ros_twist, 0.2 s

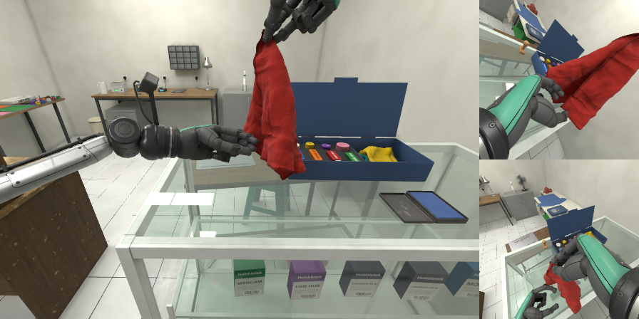R 553 -59 386, 43 43 -79, 70 -71 0, 0, tips 14 34 125, 24 47 125, 6 47 124, -10 43 56, -22 42 51. L 523 -17 188, -31 -94 -17, -95 29 14, 34, tips 15 -22 124, 24 -71 126, 7 -71 125, -10 -40 66, -22 -39 60. Base. Head 0 23. Camera 129 0 366, 89 0 -46, 0 -100 0

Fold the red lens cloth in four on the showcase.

right_twist: {linear: {x: 0.000, y: 0.000, z: 0.000}, angular: {x: 0.00, y: 0.00, z: 0.00}}
right_gripper: {position: 0.000}
right_thumb: {thumb_x: 0.000, thumb_y: 0.000, thumb_z: 0.000}
right_index: {index_x: 0.000, index_y: 0.000, index_z: 0.000}
right_middle: {middle_x: 0.000, middle_y: 0.000, middle_z: 0.000}
right_ring: {ring_x: 0.000, ring_y: 0.000, ring_z: 0.000}
right_little: {little_x: 0.000, little_y: 0.000, little_z: 0.000}
left_twist: {linear: {x: 0.002, y: -0.025, z: -0.011}, angular: {x: 0.06, y: 0.16, z: -0.08}}
left_gripper: {position: 0.034}
left_thumb: {thumb_x: 0.000, thumb_y: 0.000, thumb_z: 0.000}
left_index: {index_x: 0.000, index_y: 0.000, index_z: 0.000}
left_middle: {middle_x: 0.000, middle_y: 0.000, middle_z: 0.000}
left_ring: {ring_x: 0.000, ring_y: 0.000, ring_z: 0.000}
left_little: {little_x: 0.000, little_y: 0.000, little_z: 0.000}
cmd_vel: {linear: {x: 0.000, y: 0.000}, angular: {z: 0.00}}
head: {pan: 0.00, tilt: 0.00}
